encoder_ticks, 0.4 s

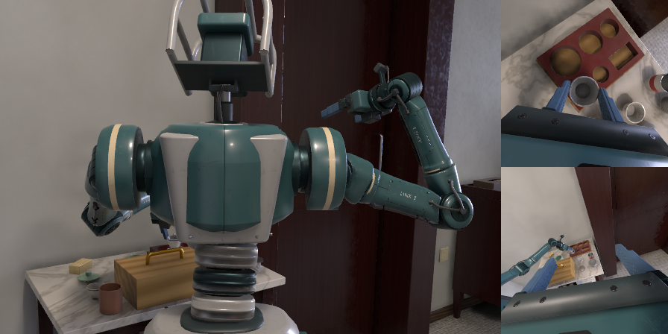R joints 11 67 64 135 -70 91 23, 293 -322 537, 82 46 -35, 45 -89 -10, 110. L joints 53 18 -46 63 -139 68 9, 664 152 99, 45 -16 -88, -33 -94 0, 53. Torso joints 455. Base. Camera -965 22 582, 99 -8 -14, -8 -100 2
2177,2814,2779,3585,1252,3085,2309,110,2651,2252,1530,2759,462,2824,2146,53,455,0,0,2048

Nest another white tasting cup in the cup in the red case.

2177,2814,2779,3585,1252,3085,2309,110,2648,2252,1529,2753,462,2816,2143,48,455,0,0,2048
